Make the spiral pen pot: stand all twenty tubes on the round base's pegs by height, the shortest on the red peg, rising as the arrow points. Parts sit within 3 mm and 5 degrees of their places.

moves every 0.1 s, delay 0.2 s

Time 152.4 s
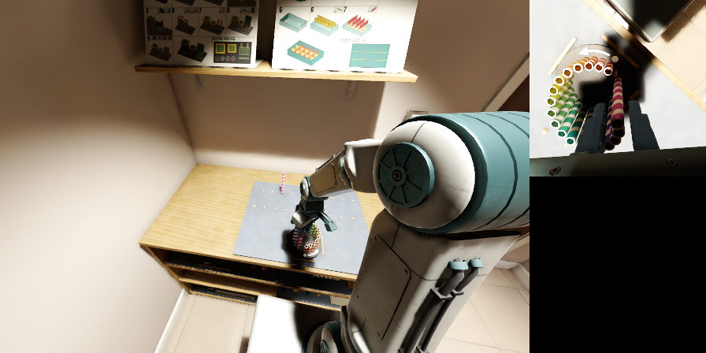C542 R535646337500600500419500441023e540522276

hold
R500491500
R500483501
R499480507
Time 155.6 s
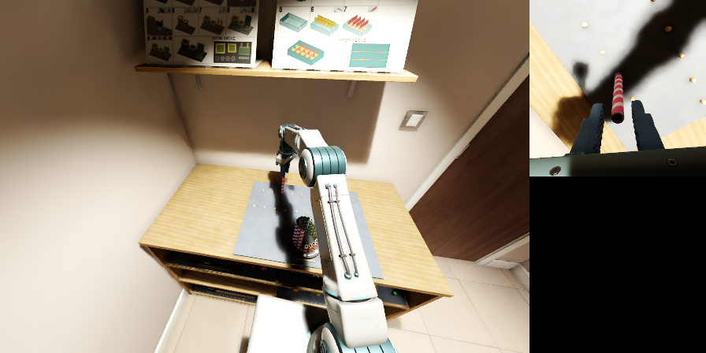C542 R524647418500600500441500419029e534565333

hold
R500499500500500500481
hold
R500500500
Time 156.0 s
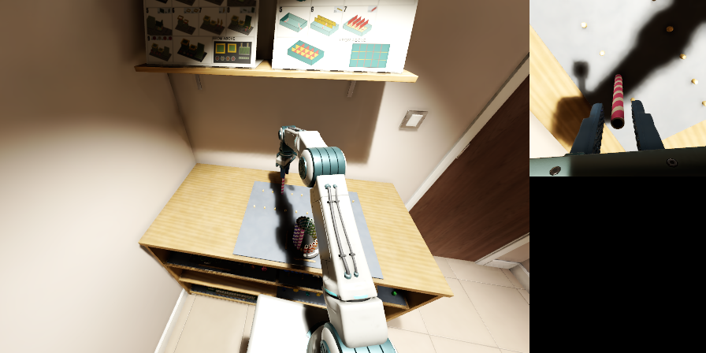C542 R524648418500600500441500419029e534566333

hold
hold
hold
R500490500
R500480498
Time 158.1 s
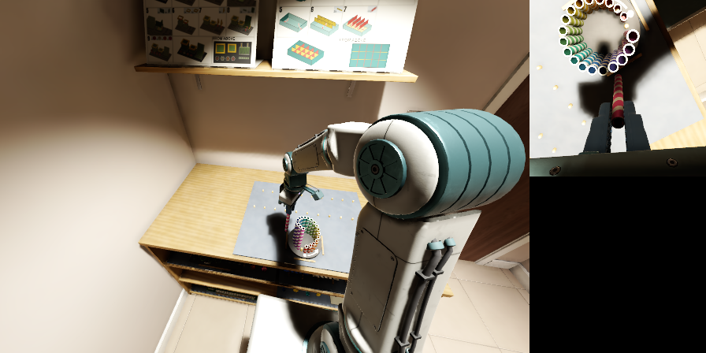C542 R523635350500600501441501419012e538523280

R519505472
R521504482
R521503494
R518502501
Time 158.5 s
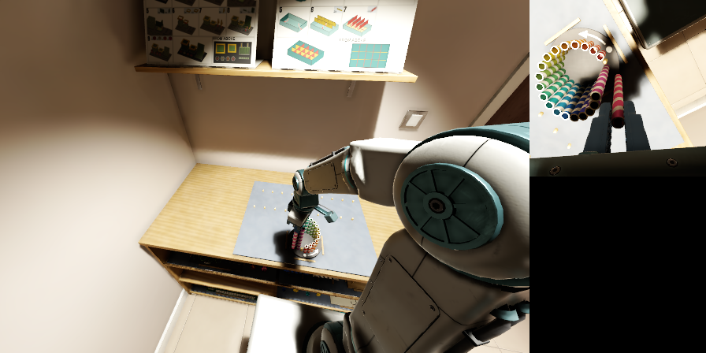C542 R530637333500600501441501419012e541520267

R510501503
hold
hold
hold
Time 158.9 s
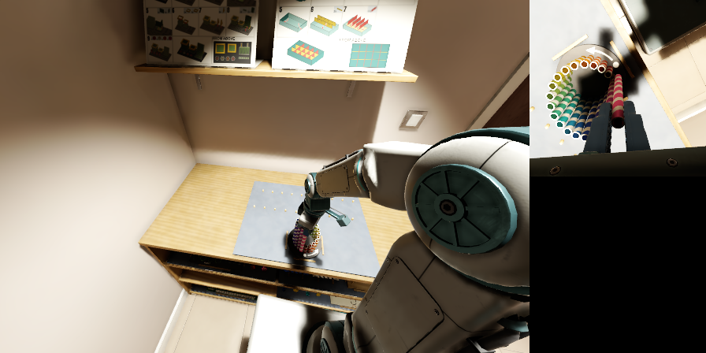C542 R537638332500600500441500419012e542520266

hold
hold
R502500504
R504500507
R504501507
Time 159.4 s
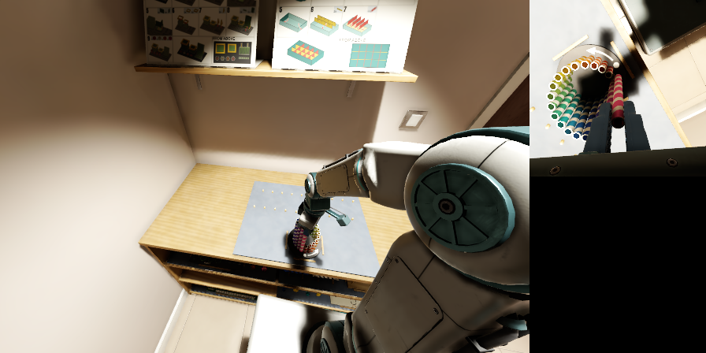C542 R537638332500600500441500419012e542520266

R503501505
R501502503
R500504501
R500507500
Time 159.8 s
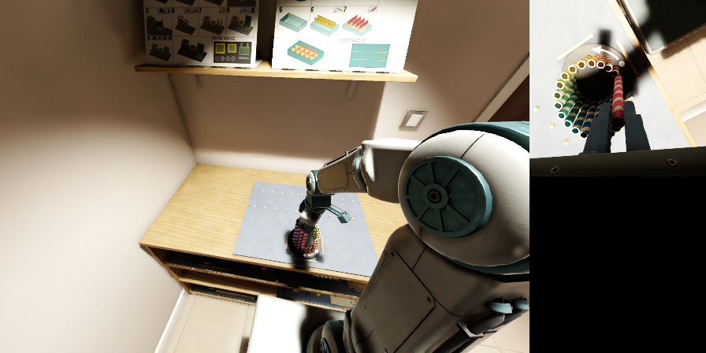C542 R538638335500600500441500419012e542520268

R500510500
R500512500
R500512500
R500507500
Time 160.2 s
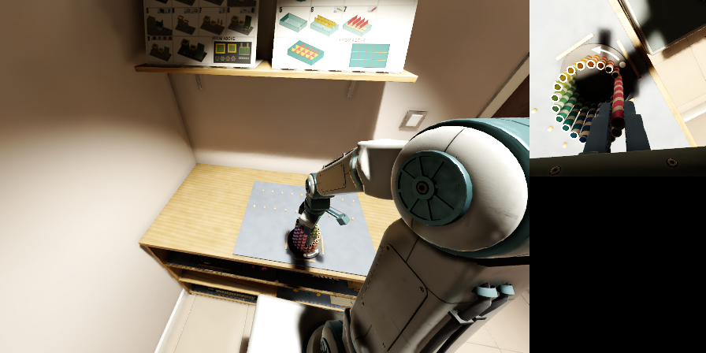C542 R538642335500600500441500419012e542521271

hold
hold
R500501500500499500510
hold
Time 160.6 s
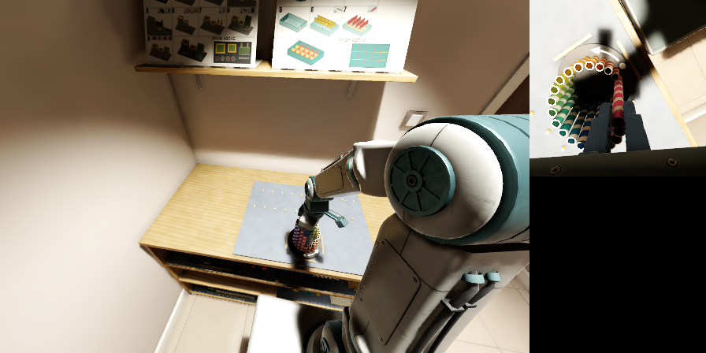C542 R538644335500600500441500419012e542521273

hold
hold
hold
hold
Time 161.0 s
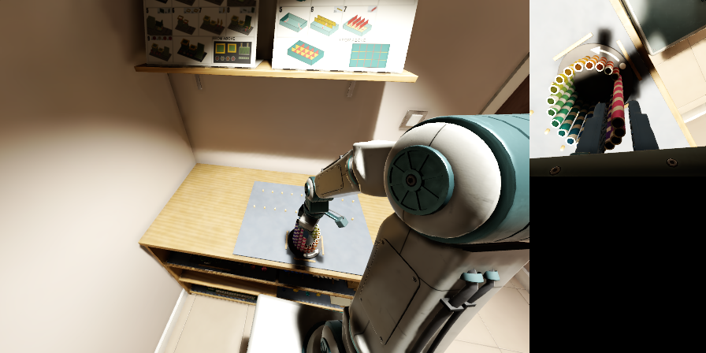C542 R538644335500600500442500419022e542521274

R501489500
R503478500
R511473501
R521474503500501500530
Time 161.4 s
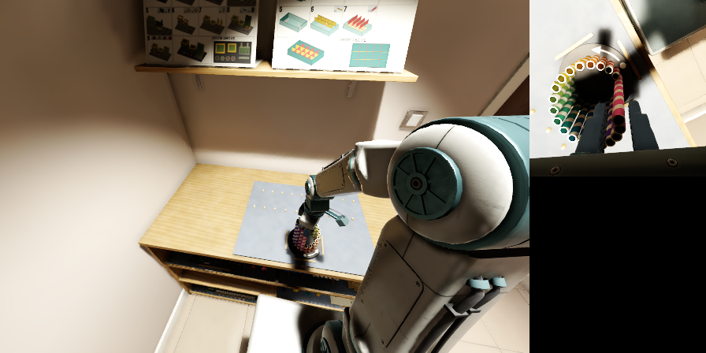C542 R538641335500600500442500419022e542521272

R531476505
R538477506500500500540
R540480506500500500530
R538483506500500500531
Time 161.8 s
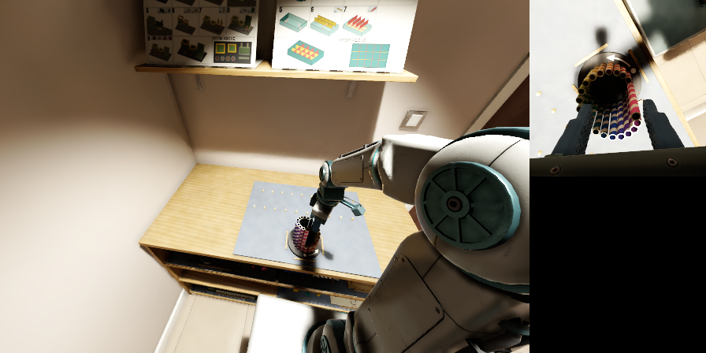C542 R548631337500600500441500419067e543520265

R532487505
R524491504
R514495502
hold
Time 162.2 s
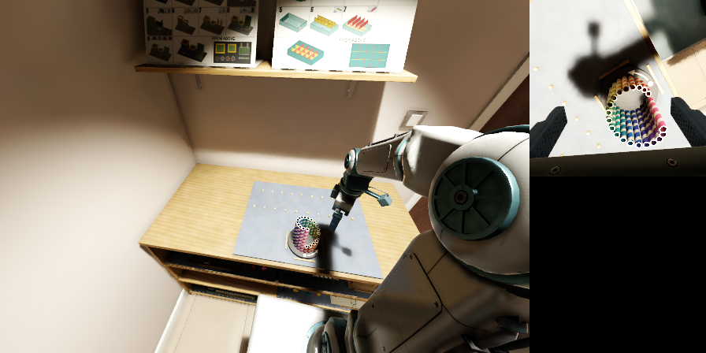C542 R563624339500600500441500419110e545520264

hold
hold
hold
hold
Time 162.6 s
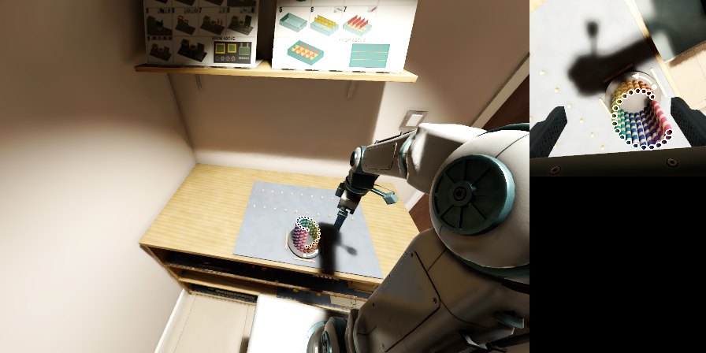C542 R566623339500600500441500419110e546520264

R499500501
hold
hold
hold
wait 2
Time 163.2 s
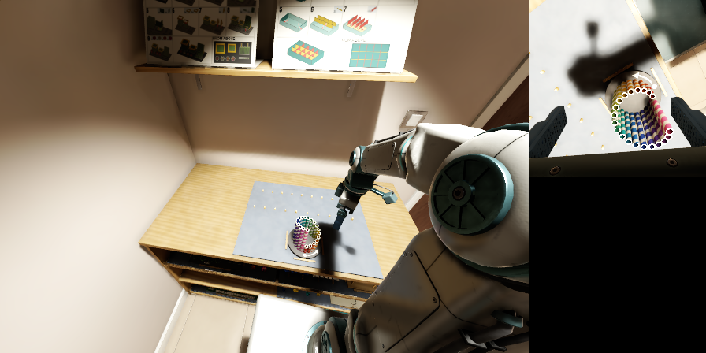C542 R565623339500600500441500419110e546520265

hold
hold
hold
hold
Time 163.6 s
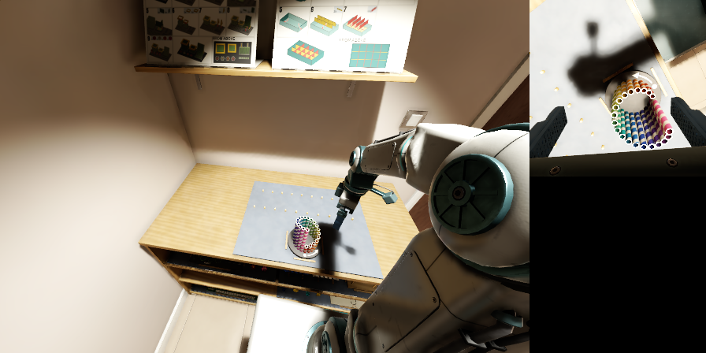C542 R565623339500600500441500419110e546520265

hold
hold
hold
hold
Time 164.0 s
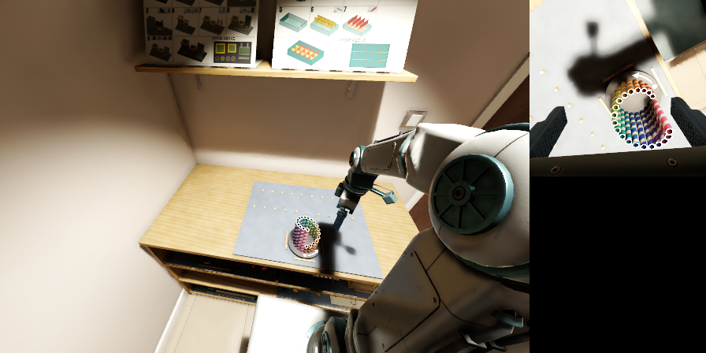C542 R565623339500600500441500419110e546520265

done
